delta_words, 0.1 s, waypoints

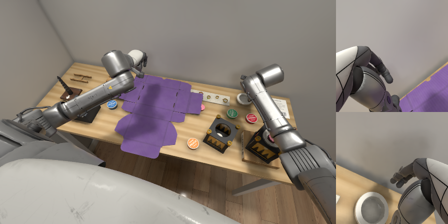R 437 628 550, 5 100 -2, 44 0 90, 95, tips 10 -5 134, 25 107 135, 7 106 136, -11 43 71. L -122 517 595, 5 95 31, -31 31 -90, 14, tips 16 -29 122, 18 -72 124, 6 -47 80, -11 -44 71. Base. Head 24 56. Camera 1510, 0 83 56, 100 0 0

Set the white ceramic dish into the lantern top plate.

R left 2 down 5 away 1 open 1t500501500r500500500 L left 1 close 1t500500500i500500500m500500500r500500500 B500500500 E499500
